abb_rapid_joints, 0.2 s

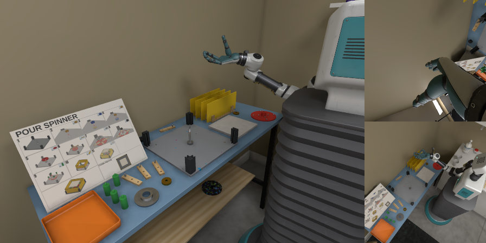R joints 15 13 99 -90 32 -79, 561 -133 446, 46 47 76, 73 28 -62, 96, tips 15 -12 123, 21 106 124, 4 106 125, -13 107 122, -28 104 102. Torso joints 442. Base. Camera -27 832 573, 59 -68 -44, -77 -63 -5
MoveAbsJ [15.1,13.1,99.2,-89.7,32.0,-78.8], vmax, fine, tool0;
g_MoveTo 96.0;
Set_thumb [15.0,-12.0,123.1];
Set_index [21.1,105.7,124.2];
Set_middle [4.0,106.3,125.3];
Set_ring [-12.5,106.7,121.6];
Set_little [-28.1,104.4,102.2];
Set_torso [441.7];
Set_base [0.0,0.0,0.0];

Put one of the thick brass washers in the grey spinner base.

MoveAbsJ [11.4,12.0,97.5,-80.0,18.0,-63.6], vmax, fine, tool0;
Set_thumb [14.9,-12.0,123.1];
